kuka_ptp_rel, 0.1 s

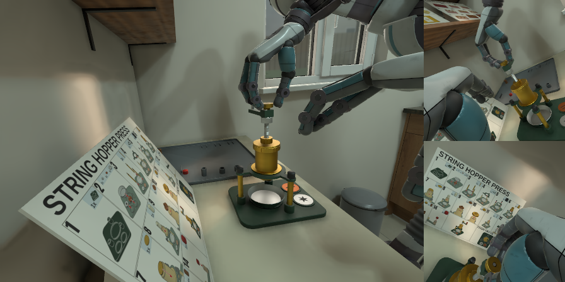R joints 140 33 -120 129 65 -68 100, 593 -28 289, 0 -2 -100, 100 1 0, 28, tips 21 34 153, 33 82 155, 9 82 154. L joints -19 110 14 133 44 2 41, 535 192 235, 26 -36 -89, -51 73 -45, 119, tips 21 14 152, 30 -130 154, 6 -130 154. Torso joints 515. Base. Camera 742 435 344, -1 -95 -30, -100 4 -7

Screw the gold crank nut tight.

R: PTP_REL {A1 -0.09, A2 2.13, A3 -0.41, A4 -0.50, A5 0.94, A6 5.87, A7 -10.07}
R: GRIP(28.2)
L: PTP_REL {A1 0.13, A2 0.02, A3 -0.08, A4 0.01, A5 0.01, A6 0.03, A7 0.02}
